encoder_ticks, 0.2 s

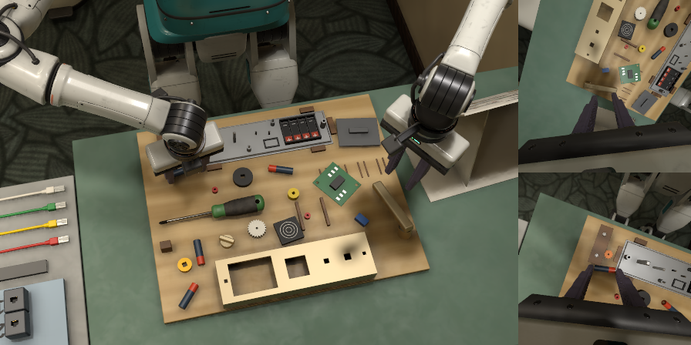R joints 96 32 -109 100 -78 81 -127, 402 -141 830, -20 -4 -98, -21 98 0, 55. L joints 107 36 -107 78 -75 87 -16, 544 231 949, 0 0 -100, -83 -56 0, 34. Torso joints 323. Base. Camera 957 -140 1904, -43 12 -89, 21 98 3
3136,2408,810,3184,1161,2964,602,55,3271,2457,830,2937,1199,3034,1861,34,323,0,0,2048

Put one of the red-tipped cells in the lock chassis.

3136,2408,810,3185,1161,2964,602,39,3271,2456,830,2936,1199,3034,1861,34,323,0,0,2048
